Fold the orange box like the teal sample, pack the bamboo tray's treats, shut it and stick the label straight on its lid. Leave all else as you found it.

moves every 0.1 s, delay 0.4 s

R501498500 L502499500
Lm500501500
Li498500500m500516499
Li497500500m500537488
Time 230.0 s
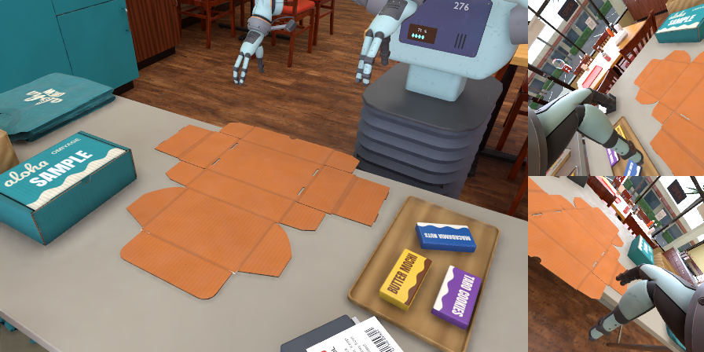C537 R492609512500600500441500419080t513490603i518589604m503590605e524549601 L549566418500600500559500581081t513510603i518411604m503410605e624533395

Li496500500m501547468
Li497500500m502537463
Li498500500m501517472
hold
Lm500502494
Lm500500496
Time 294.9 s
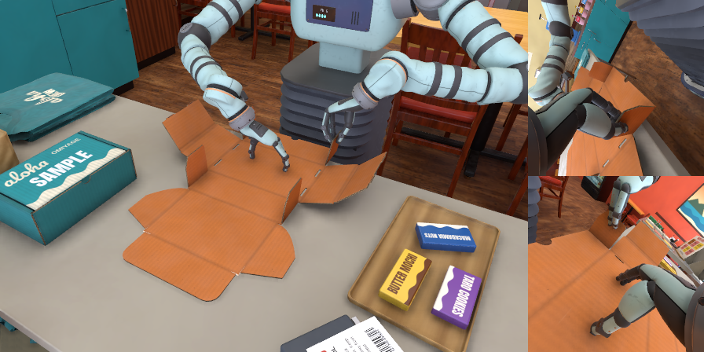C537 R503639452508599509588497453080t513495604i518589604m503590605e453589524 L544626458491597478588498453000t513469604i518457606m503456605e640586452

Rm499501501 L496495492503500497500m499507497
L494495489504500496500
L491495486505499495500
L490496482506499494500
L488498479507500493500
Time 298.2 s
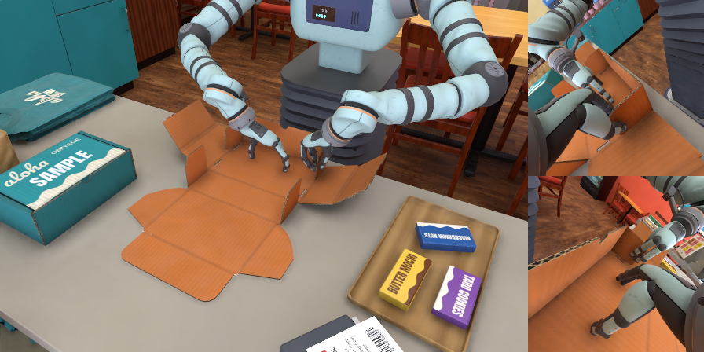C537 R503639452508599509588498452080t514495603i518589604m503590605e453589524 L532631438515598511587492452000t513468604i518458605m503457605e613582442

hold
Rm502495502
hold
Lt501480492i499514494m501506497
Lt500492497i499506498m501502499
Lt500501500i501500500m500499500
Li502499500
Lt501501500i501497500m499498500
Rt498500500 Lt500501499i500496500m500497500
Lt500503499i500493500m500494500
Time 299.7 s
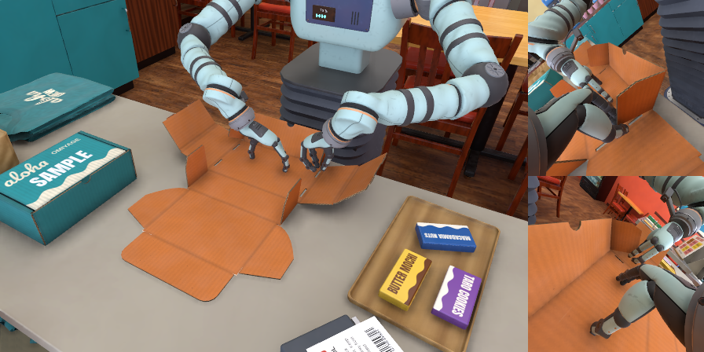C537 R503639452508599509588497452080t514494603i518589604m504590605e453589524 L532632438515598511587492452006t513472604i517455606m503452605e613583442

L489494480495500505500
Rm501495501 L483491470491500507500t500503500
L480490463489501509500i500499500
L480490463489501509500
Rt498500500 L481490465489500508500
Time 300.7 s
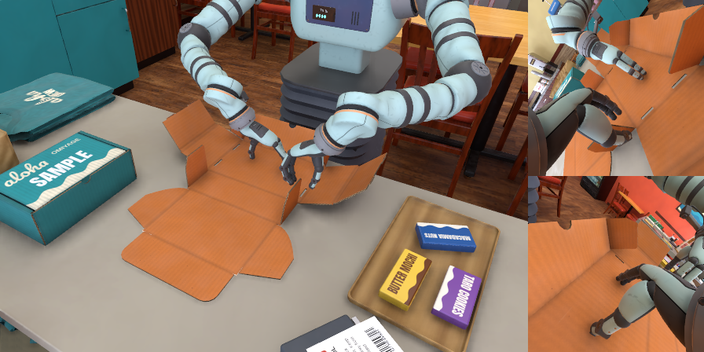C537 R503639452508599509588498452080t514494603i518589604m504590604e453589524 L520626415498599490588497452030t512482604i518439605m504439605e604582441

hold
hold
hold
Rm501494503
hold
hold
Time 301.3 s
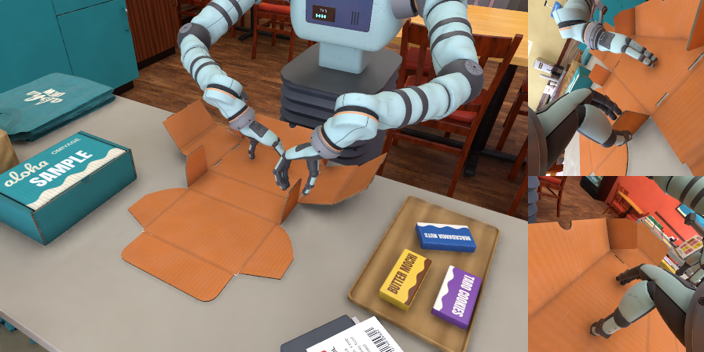C537 R503639452508599509588497452080t513494603i518589604m504590605e453589524 L517625409493599484588498452030t512482604i518439605m504439605e600581441

hold
hold
hold
Rt499500500m500494502
hold
hold
hold
hold
Rm501494502
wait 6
Rt500500499
L500500500t500499500
Rm501494502 L499502498t501493499i500504500m500502500
L498503497t500498500i500502500m500501500
Rt500500501 Lt500495500i500505500m500504500
Li500505500m500504500
Lt500496500i500505500m500504500
Rm500494502 Lt500496500i500505500m500505500
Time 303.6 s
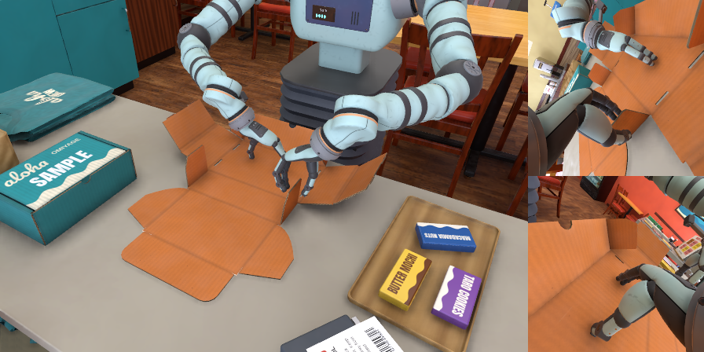C537 R503639452508599508588497452080t513494602i518589604m504590605e452589524 L517626408493599484588498452026t513479604i518441605m504440605e600581441

Li500505500m500504500
Lt500496500i500505500m500505500
Lt500496500i500505500m500505500
Lt500496500i500506500m500505500
Lt500496500i500506500m500505500
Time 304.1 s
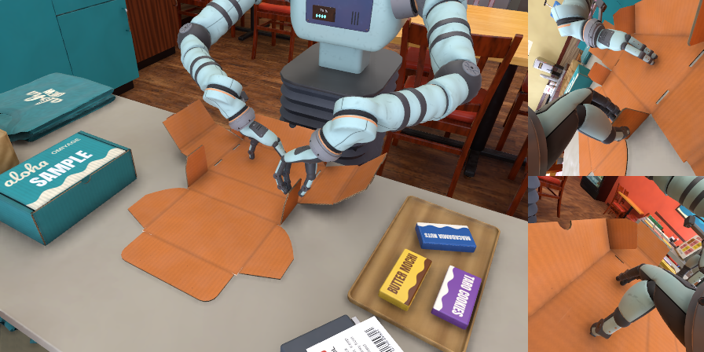C537 R503639451508599509588497452080t513494603i518589604m504590605e453589524 L517626408493599484588498452015t513474604i517447605m504446605e599581442

Lt500496500i500506500m500505500
Lt500496500m500505500
L500498501499500501500t500499500m500501500
L502497504498500501500t501490496i499508496m500502498
L503496506498500500500t502481492i499513494m500504497
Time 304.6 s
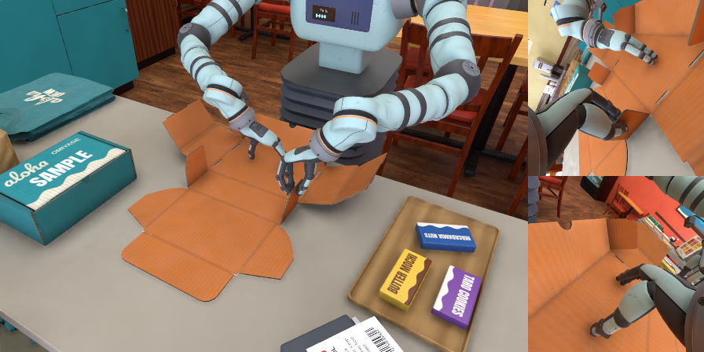C537 R504639452508599509588497453080t513494603i518589604m503590605e453589524 L517626408493599484588498452003t513469605i518455606m504453605e599581442

L504495509497500500500t503476488i499516492m500506496
L507495512496500501500t503477489i498516492
L509495516495500501500i497517492
L510496519494499501500
Rm498494503 L511499521493499501500
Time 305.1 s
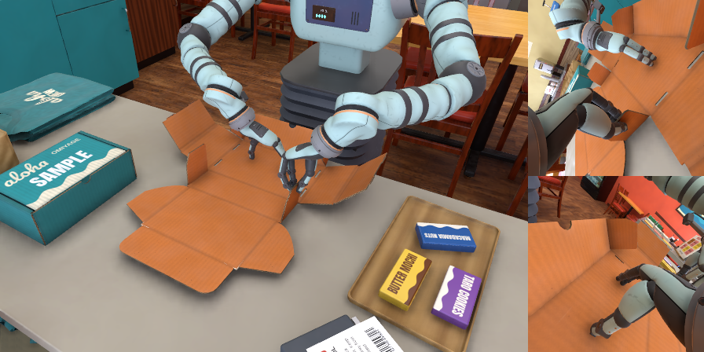C537 R504639451508599509588497453080t513494603i518589604m504590605e453589524 L517625410493598481588497452000t513467604i519457605m504456604e601582441

Rm498494503 L512502522493500501500
L511506522494500501500
Rm497494502 L510510520495499502500
L510513518495500502500
Rm496493502 L509515515496500502500m501504499
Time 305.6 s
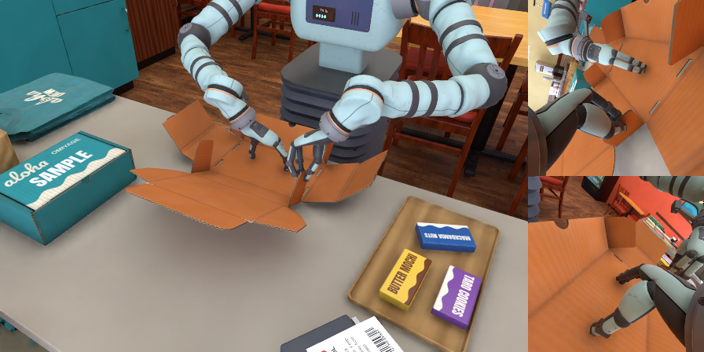C537 R504639452508599509588497453080t514494603i518589604m506590605e453589524 L522624418491595469589493454000t512467604i518457606m503457603e613583442

Rm496493502 L507515511497500502500
Rm496493502 L505514507498500501500
Rm495493502 L503511505
L501509503
Rt501500500
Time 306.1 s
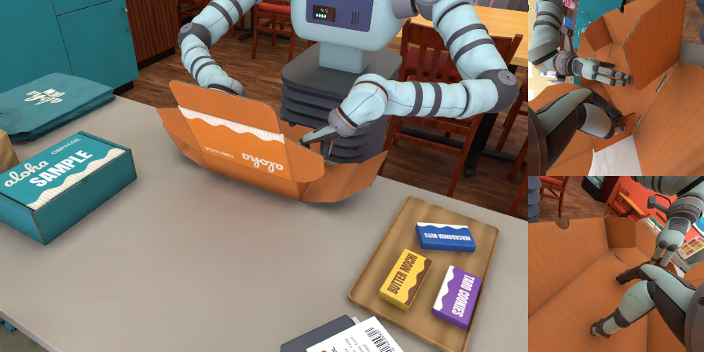C537 R504639452508599509588497453080t513494603i518589604m506590605e453589524 L527629427487590459589493456000t511467604i518457606m504457603e623588446

Rm495493502 Lt506478490
hold
Rt502500500
Rm495493502
hold
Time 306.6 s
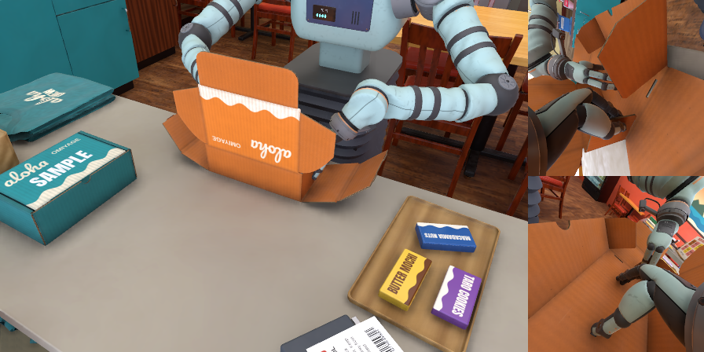C537 R504639452508599509589497454080t513494603i518589604m505590605e453589524 L528632429486589457589493456000t512467604i518457606m504456604e625591449

hold
Rm494493502
hold
hold
Rm494492502 Lt506477489i498518491m500504499
Rt502500500
hold
Rt502500500
hold
Rm494492502
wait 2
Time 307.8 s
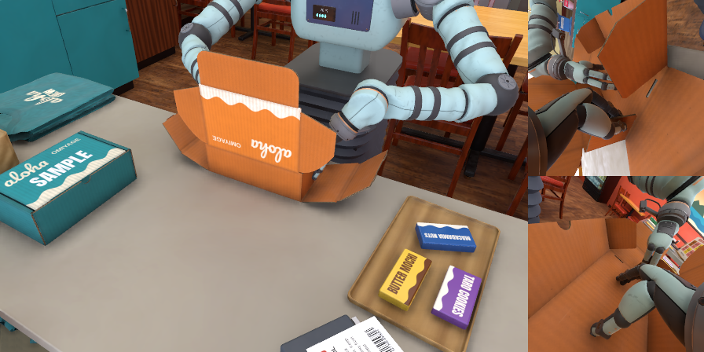C537 R504639452508599509589497454080t513494603i518589604m504590605e453589523 L528633429486589457589493456000t513467604i518457606m504456604e625591449

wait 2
Rt503500500
Lt506476488i498519490
Rm493492502 L501504499t507468481i497525486m500507497
Rt502500500 L501506500t507467480i497526485m500508497
R497500500 L501507500
R497488500t501503502i500496501m495492501e493486497 L501508500i497526484
R499469502498502504500t498513503i500491501m502492500 L501507500500500499500
R504453507493501506500t498517502i500486501m505493499
R514454514489499507500t498513500i500488500m504491499 Lt508466479
R525463521486499508500t499507499i500489500m502489500
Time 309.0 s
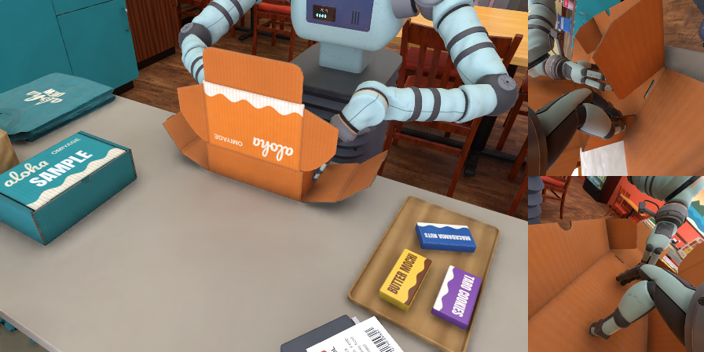C537 R504638452508599509589497454080t515493603i518589604m500589606e453589523 L528634430486589457589493455000t513466604i518457606m504457604e625592449

R535477526485499509500t499505499i500490500m501488500
R542489529486499508500t500506500i500494500m501497500e503504499
R545496530486499508500t500499500i501500500m500499500e510514494
R545499531485499508500t500499500i500499500m500499500e516518491
R536511529490499505500t501513498i500489499m500492499e517525496
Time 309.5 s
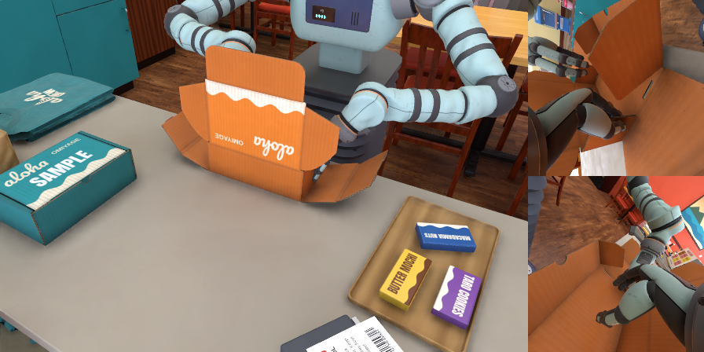C537 R509619457496600493589500454051t513509605i517573605m503574605e444577526 L528634430486589457589493455000t513467604i518458605m504457604e626592449

R523526525496500501500t500502500i500497500m500496500e514531507
R512534517
R503533507i500504500m500501500
R497519496
R494501488
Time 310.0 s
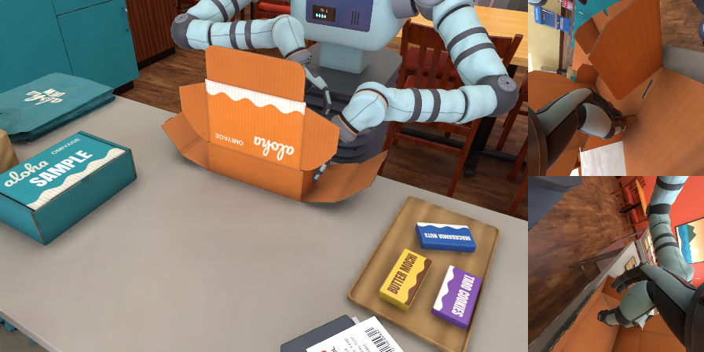C537 R531618473483593467589501455040t513513605i518565605m504567605e450585524 L528634430486589457589493455000t513467604i518458605m504457604e625592449

R492491484 L501505499
R491488483
R490489483 L501505500499500500500
R490491483 L501505500497500501500
R492494485 L501505500496500502500
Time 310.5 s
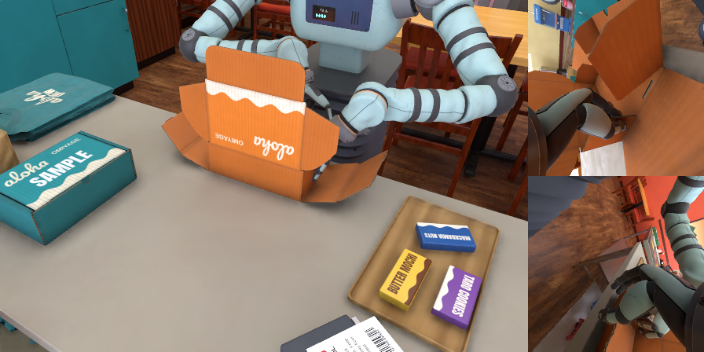C537 R532630475483593467589500455039t512514605i518565605m504565605e452593528 L528634430486589457589493455000t513467604i518458605m504457604e625592449

R494496489m499500500 L501505500495500502500
R496498493 L501506500495499502500
R497499494 L501506500495499502500
L501505500496500501500
hold
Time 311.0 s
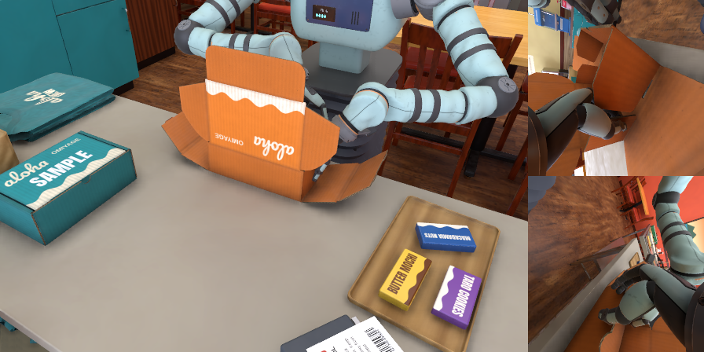C537 R528625466483593467589500455039t512514605i518565605m504565605e450587525 L528634430483587453589493455000t513467604i518458605m504457604e627593450

hold
R499499499 L501505500497500501500
R498499498 L501506500492500504500
Rm498501501 L501506501491500505500
R499499501 L501506501491500504500
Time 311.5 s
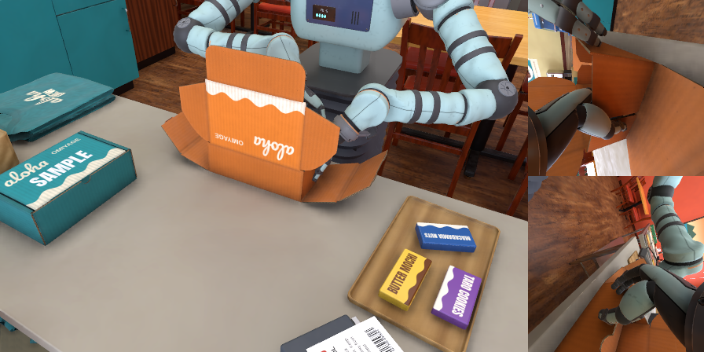C537 R527625464484593467589500455039t512513605i518565605m504565605e450586524 L528634430480582446590493456000t513467604i518458605m504457604e628596453

R497495507
R492491515m499501500 L501505500498499500500
R477486519500499498500
R462481520500499496500m501500499
R455480519499499496500
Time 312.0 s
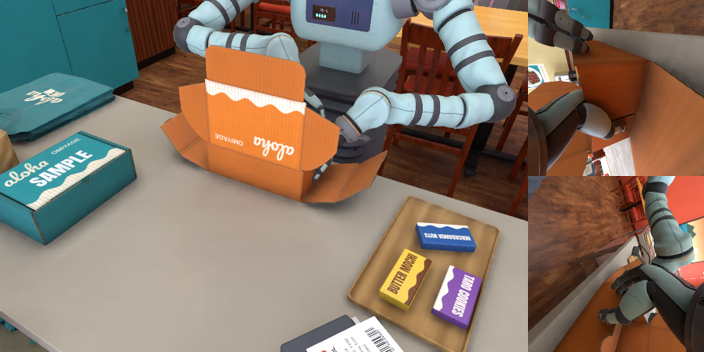C537 R526624464484593467589500455039t512513605i518565605m503565606e450585524 L528634430475572436590494457000t512467604i518458605m504457605e631600457

R454480518499499496500
R453482517500498496500
R452484515500498496500
R450487511501499496500
R449492508502499496500e493481537
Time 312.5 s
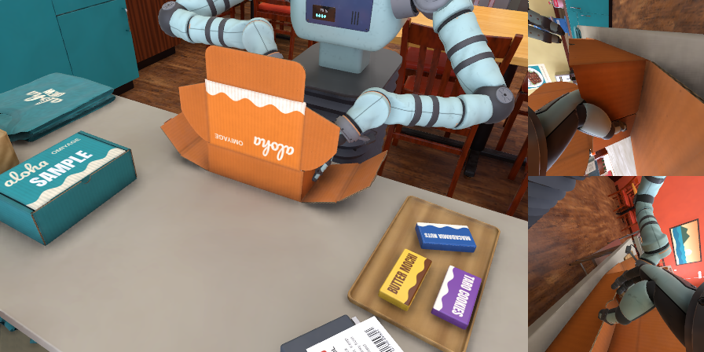C537 R511617472488593466590496456039t512513605i518565605m503566605e437577539 L528634430475571435590493458000t512467604i518458605m504457605e631601458

R448496504502499496500
R448500501502500496500 Lt510466479
R449501501502500497500
R449501501502499497500
R448502501502499496500
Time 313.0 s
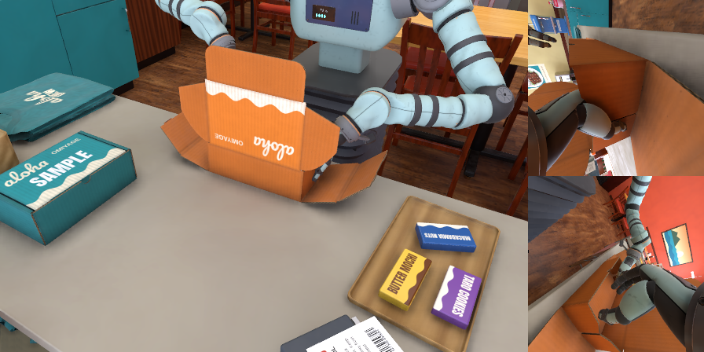C537 R484609479496594466590489459039t512513605i518565605m503566605e427562563 L528634430475571435590493458000t512467604i518458605m504457605e631601458

R449502500502499496500
R452504500502499497500
R457508500503499497500
R469517499502500498500
R483525499
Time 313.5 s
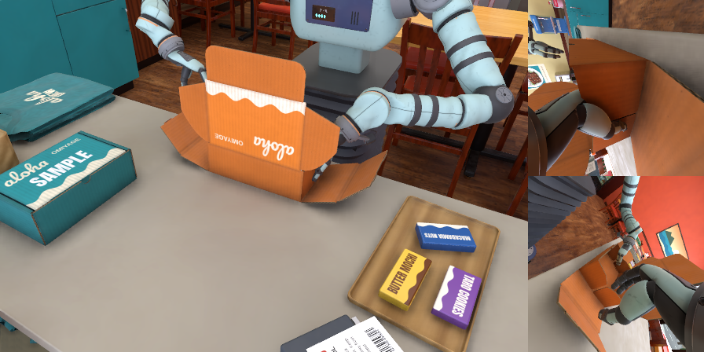C537 R455610480504595470590483459039t512513605i518565605m503566605e427562572 L528634430475571435590493458000t513467604i518458605m504457605e631601458

R494525499
R500520499
R502511499
hold
hold
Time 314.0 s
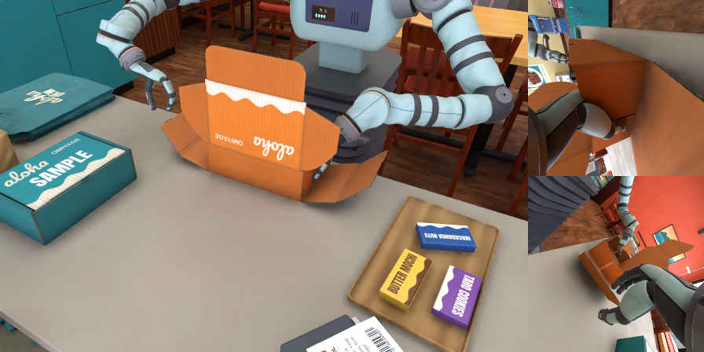C537 R434619479510596472589479460039t512513605i518565605m503566605e428570566 L528634430475571435590493458000t513467604i518458605m504457605e631601458

hold
hold
hold
R502498500
Re499496498
hold
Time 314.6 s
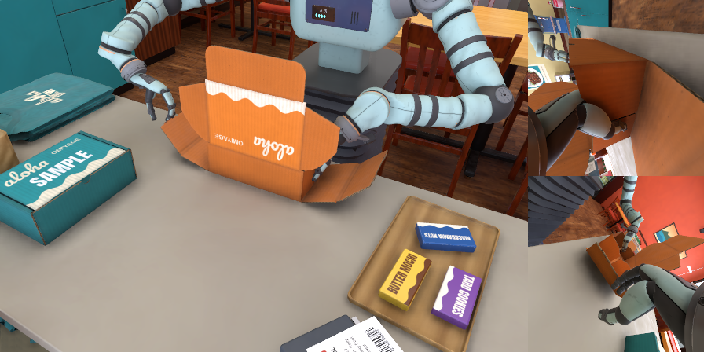C537 R434624479509596472589480459039t512513605i518565605m503566605e429572566 L528634430475571435590493458000t513467604i518458605m504457605e631601458

hold
hold
R506503496500500499500 Lm500508495
R512505492500499498500t500498500i500502500m500501500
R516494490498499497500m500502501
R520482489497499495500t500497500i500503500m500504501e502507497
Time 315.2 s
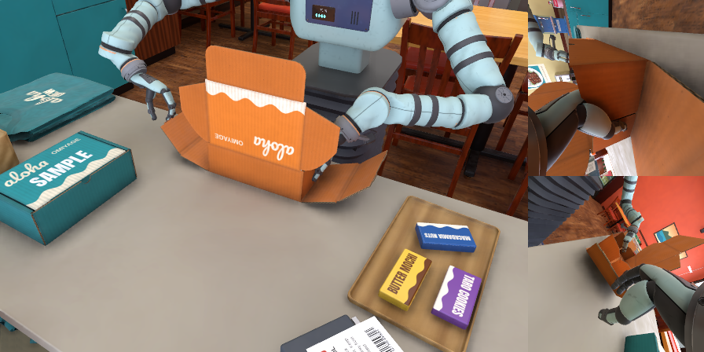C537 R434624479509596472589480460039t512513605i518565605m503566605e428571566 L528634430475571435590493458000t513467604i518458605m504457605e631601458

R525478487495498494500t500497500i500503500m500506501
R530479485493498494500i500502500
R534483484490497493500t500496500i500504500m501508500e506519496
R536488483487496493500t500498500i500502500m501505500e509527495
R536494483485496493500t500495500i500505500m501508499
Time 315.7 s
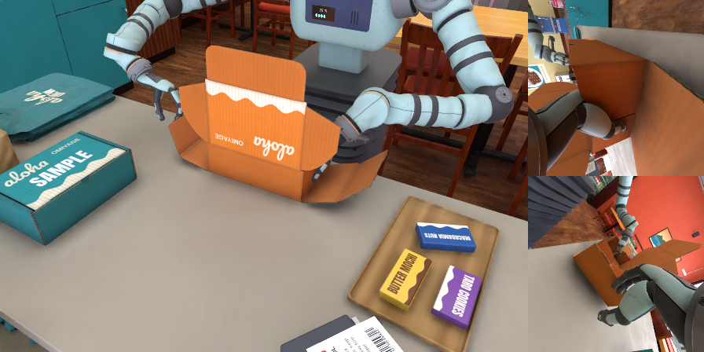C537 R442620475516594469588473462043t512511605i518567605m503567605e429573564 L528634430475571435590493458000t513467604i518458605m503457605e631601458

R535499483485496494500t500497500i500503500m500505499
R533504484486495494500t500494500i500507500m500504500
R531508485486495494500t501497500m499500500
R526510487488496495500t501495500i500508500m500501501
R522511490491496497500i501507500e520526489
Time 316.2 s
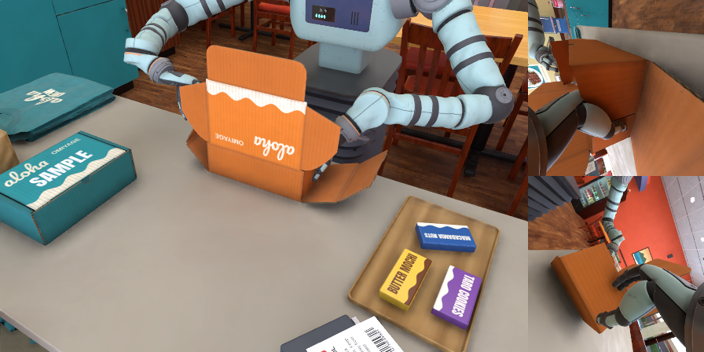C537 R463613464531580449585453478055t512506605i517572605m504577605e434586561 L528634430475572435590493458000t513467604i518458605m503457605e631601458

R517511492493497498500
R514509494496498498500i501499500m500498500
R510509496505502502500t500509501i500494501
R507509496513506506500
R504509497516506507500
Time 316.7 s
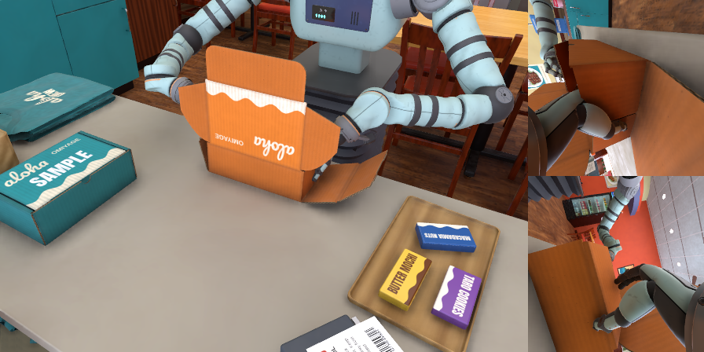C537 R476618458542566438582443495068t513499605i517581605m504579606e442599556 L528634430475572435590493458000t513467604i518458605m503457605e631601458

R503509497517506507500
R502509498515505506500
R502509499514504506500i500496500
R501508498515504507500
R500506498516504508500t502505500
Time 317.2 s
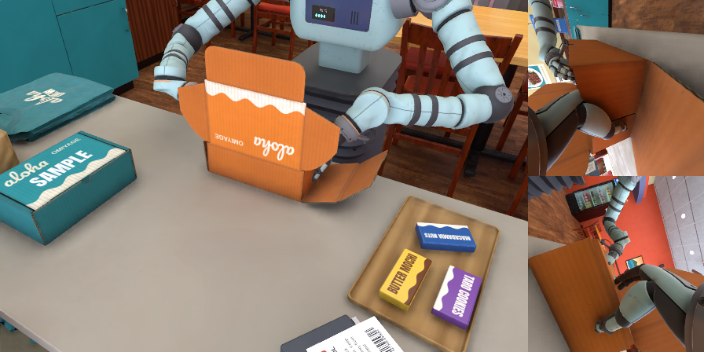C537 R479623456533578447585451481065t509500604i518579606m504577606e442598554 L528634430475571435590493458000t513467604i518458605m503457605e631601458

R501506499514504511500t501505500i500497500m500499500
R501506500510504514500m500498500
R501505500508504514500t500503500i500496500m500497500
R500504500507503514500t501504500m500497500
R500504500507503514500t501504500i500496500m500497500
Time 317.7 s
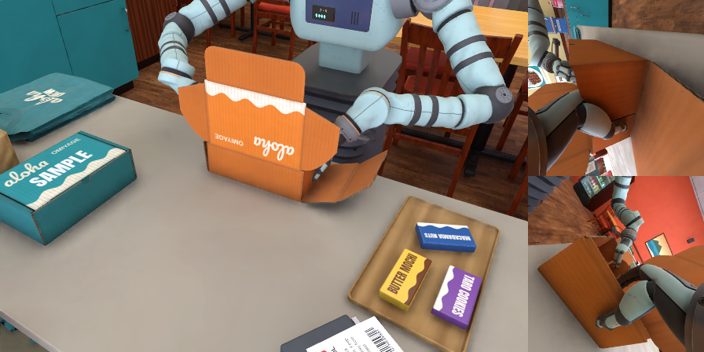C537 R479628456517593469588471463058t511505605i517576606m504577606e438589548 L528634430475571435590493458000t513467604i518458605m503457605e631601458

R499505500507503514500t501504499i500496500m500497499
R497506501506503511500t501504499i500495500m500496499
R495507502504502507500t501504500i500494500m500496500
R496505502502501504500t501504500i500494500m500496500
R499501501t500504500i500494500m500496500
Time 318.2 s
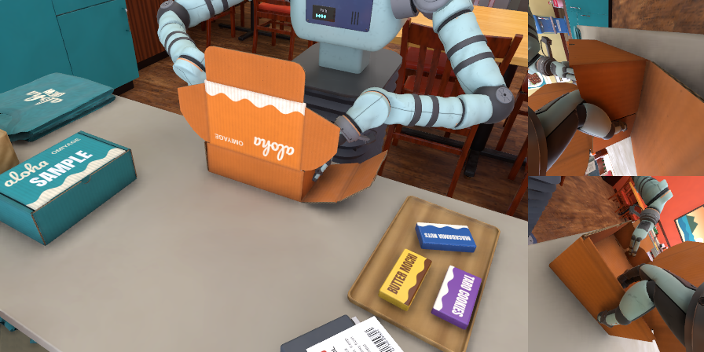C537 R479631457490598482589501455050t512511605i517573605m504573606e436579541 L528634430475571435590493458000t513467604i518458605m503457605e631601458

Rm500496500
hold
hold
hold
R498500501498499496500
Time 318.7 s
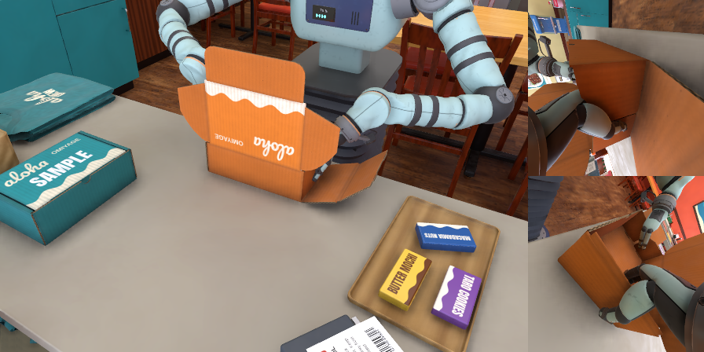C537 R477633457480597487588512453040t513516604i518569605m504568605e437577538 L528634430475571435590493458000t513467604i518458605m503457605e631601458

R497500502495498491500
R496500502494497489500t500501500 L501504500
R496499502494497489500 L501502499
R496499503494498490500 L500501499
R497498502494498490500t500503499i500493499m500495499 L501500499
R497498502495498490500t500504499i500492499 L501500499
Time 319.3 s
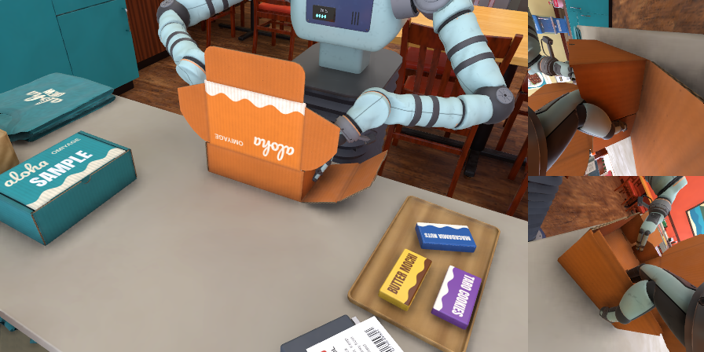C537 R477634457487598484589504454038t513517604i518569606m504568605e436579540 L528634430475571435590493458000t513467604i518458605m503457605e631601458

R497499502495498491500t500505499i500492499m500495499
R498499502496498494500t500505499i500492499m500495499
Rt501506499i500491499m500494499
Rt501506499i500490499m500494499
Rt501507499i499490499m500494499
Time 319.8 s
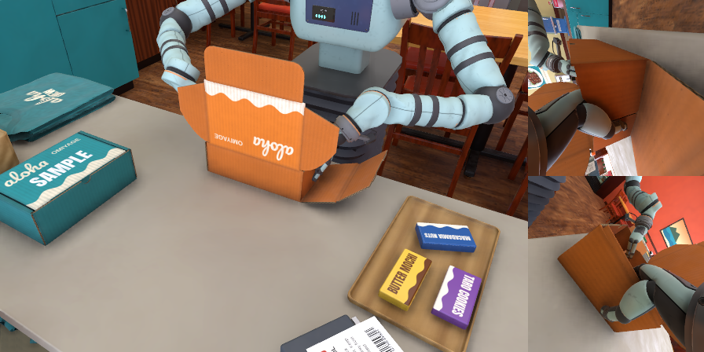C537 R476634458507596474589482459034t513520604i518567605m504566605e437585547 L528634430475571435590493458000t514467604i518458605m503456605e631601458

Rt500508498i499489498m500493499
Rt501510498i499488498m500493499
Rt501511497m500493498
R500497500501501502500t501512497i500487498m500493498
R502497500504502507500t501513496i500487497m500492498e496487492
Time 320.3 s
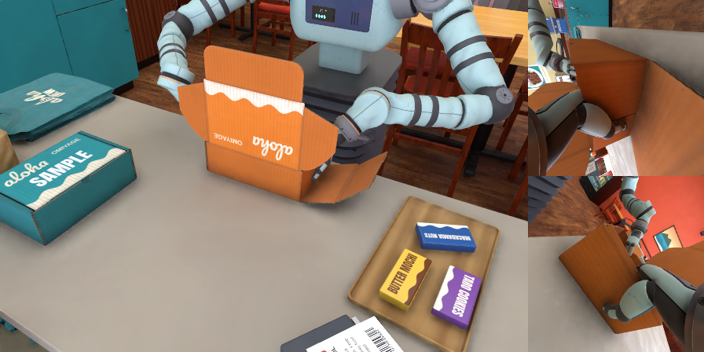C537 R476634458512595472589477461027t513524603i518564605m504563605e437587548 L528634430475571435590493458000t514466604i518457606m503456605e631601458

R504497499506503511500t502514496i500486497m500492498
R504497499506503512500t502516495i500486497m500492498
R504498499506503512500t502518494i499487497m500493498
R504498499506503512500t503520493i499487497m500493499
R503498500504502508500t503522492m500494499
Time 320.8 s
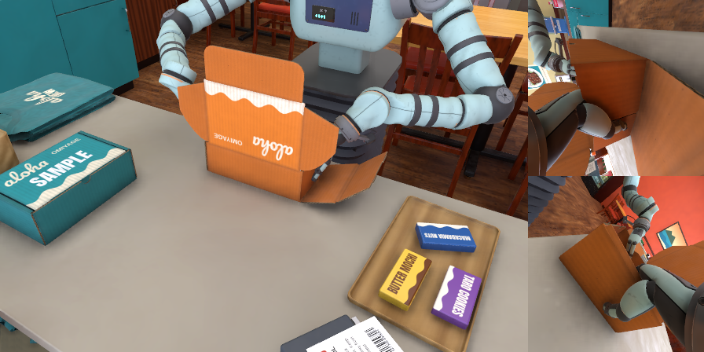C537 R476634458507596474590483459023t513525603i518561605m504560605e437585547 L528634430475571435590493458000t514466604i518457606m503456605e631601458

R500498501500500500500t503523491i500487496m500494499
R499498501497498494500t504524490i500487496m500493498 Lt507467480m501509495
R498498502495498491500t504524490i499486496m500492498
R498499502495498491500t504524489i499484494m500491497
R498499502495498491500
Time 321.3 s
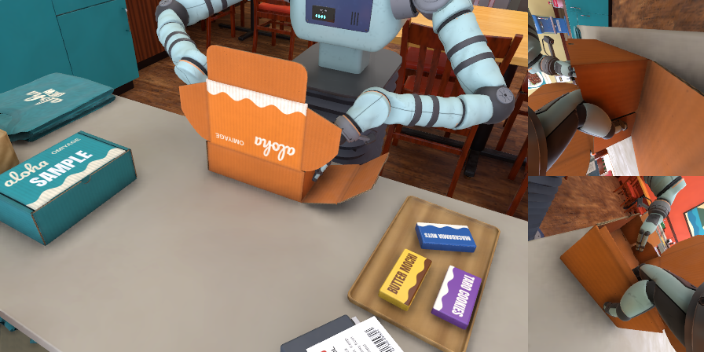C537 R476634457486598484589506454016t512527603i517555605m503555605e436577540 L528634430475571435590493458000t514466604i518457606m503457605e631601458

R499499501495498490500t505524489i499481493m501489496
R499498501494498490500
R499498502495498492500t505526487i499481492m501489495
hold
Rt505527486i500480492m500488495
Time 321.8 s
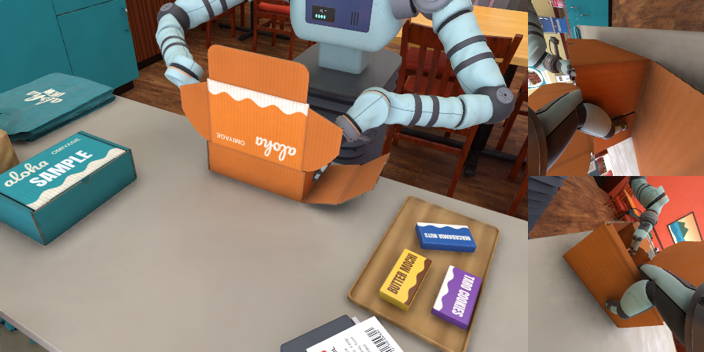C537 R476634458501597477590489458011t512531602i518555605m503555605e436582545 L528634430475571435590493458000t514467604i518457606m506457604e631601458

R500498500499500499500
Rt506528484i501479491m500488494
R501497501
hold
hold
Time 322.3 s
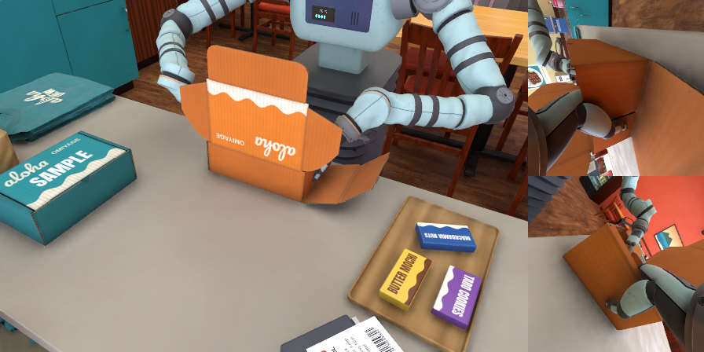C537 R475634458512595472589478461009t512531603i516554605m504554606e437586548 L528634430475571434590493458000t514467604i518457606m506457604e631601458

R502498501502500504500
R504498500506501509500
R505498499507502511500
R504498499507503512500
R504498499507503512500t502527485i491483491m500493497e500481483
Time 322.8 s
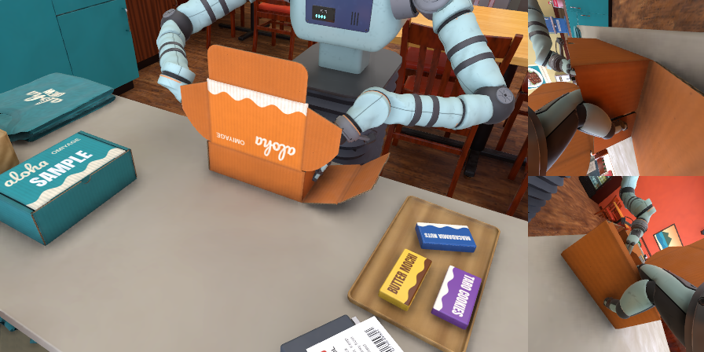C537 R475634458511595471589477460006t515532602i526551605m503551604e437586548 L528634430475571435590493458000t514467604i518457605m506457604e631601458

R504498499506502511500
R502498500501500503500
R500499502497498495500t503529483
R498499502496498492500
R497498502495498491500i491483491
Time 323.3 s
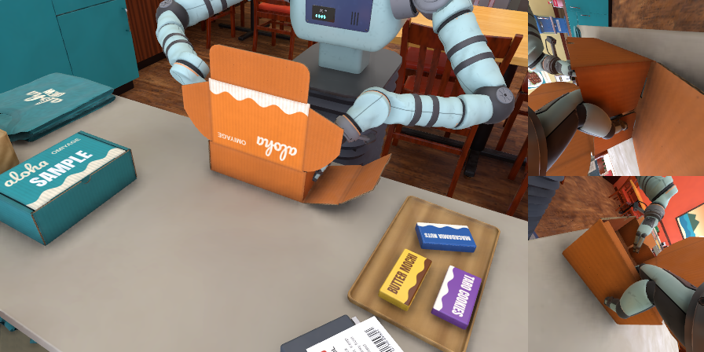C537 R476634457489598483589501454003t516533602i525548604m503549603e436577541 L528634430475571434590493458000t514467604i518457606m506457604e631601458

R498498503495497491500
R498499502495497491500
R498499502495497490500t503525487i495483492
R499499502495498490500t503518492i496487495m501495498
R500498501i497488495
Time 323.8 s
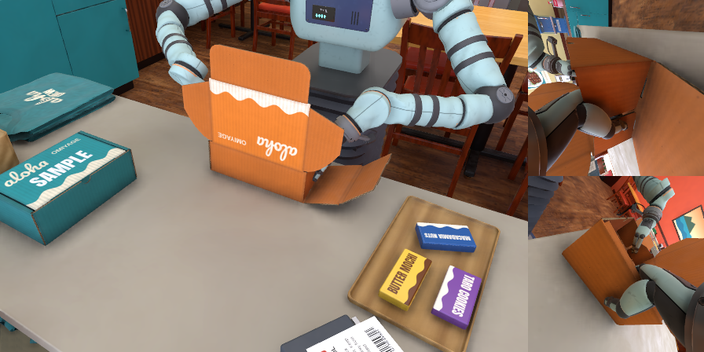C537 R476634457496598479589494456003t515533602i524548604m503549604e436579543 L528634430475571434590493458000t514467604i518457606m506457604e631601458

R500497501498499498500t504522489m501494497
Rt504526486i499486494
Rt505529483i499484492m501493496
hold
hold
